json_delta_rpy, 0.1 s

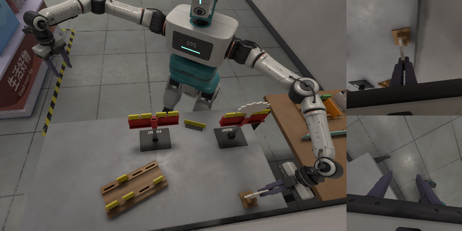R 481 -560 1013, -1 -6 -100, -100 -1 1, 70. L 555 546 900, 34 -37 -86, 78 63 4, 5. Base. Camera 874 233 1676, -52 -21 -83, -45 89 6

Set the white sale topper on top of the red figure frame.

{"left": {"position": {"x": 0.0, "y": -0.1, "z": 11.0}, "grip": 0.00}}
